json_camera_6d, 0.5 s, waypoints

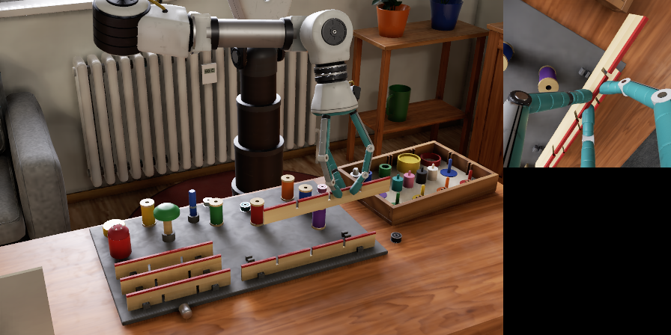R 172 40 1194, 13 97 20, 38 13 -91, 12, tips 0 1 196, 15 11 200, -15 11 200. Base. Camera 1534, -1 -89 -46
{"arm": {"position": [0.172, 0.040, 1.194], "rotation": [0.915, -0.191, 0.355, 0.382, 0.134, -0.914], "gripper": 0.012, "thumb": [0.000, 0.001, 0.196], "index": [0.015, 0.011, 0.200], "middle": [-0.015, 0.011, 0.200]}, "base": [0.000, 0.000, 0.000]}

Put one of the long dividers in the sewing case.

{"arm": {"position": [0.329, -0.027, 1.297], "rotation": [0.894, -0.212, 0.395, 0.424, 0.115, -0.898], "gripper": 0.016, "thumb": [0.000, 0.021, 0.187], "index": [0.007, -0.009, 0.194], "middle": [-0.007, -0.009, 0.195]}, "base": [0.000, 0.000, 0.000]}
